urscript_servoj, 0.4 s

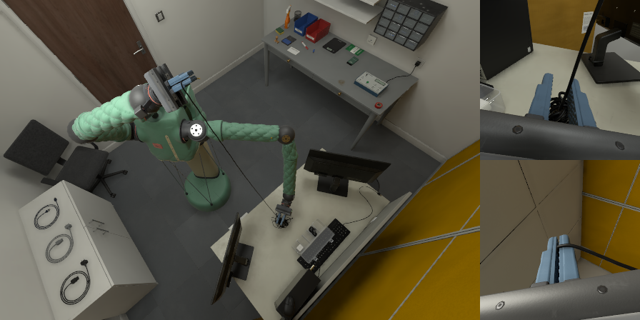R joints 145 -11 -75 55 -1 -6 20, 463 506 1436, 14 83 53, 51 40 -76, 2. L joints 63 92 -123 89 65 56 1, 521 784 150, 94 -32 -12, -33 -92 -22, 20. Torso joints 826. Camera 869 700 1815, -45 -13 -89, -8 99 -10
servoj([2.5301, -0.1853, -1.3057, 0.9520, -0.0107, -0.1109, 0.3496]) # right
rq_move(250) # right
servoj([1.1005, 1.6095, -2.1411, 1.5608, 1.1273, 0.9720, 0.0148]) # left
rq_move(209) # left
set_torso([0.826])

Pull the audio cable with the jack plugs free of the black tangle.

servoj([2.5409, -0.1810, -1.3122, 0.9419, -0.0018, -0.0990, 0.3540]) # right
rq_move(255) # right
servoj([1.0931, 1.5983, -2.1455, 1.5471, 1.1352, 0.9842, 0.0131]) # left
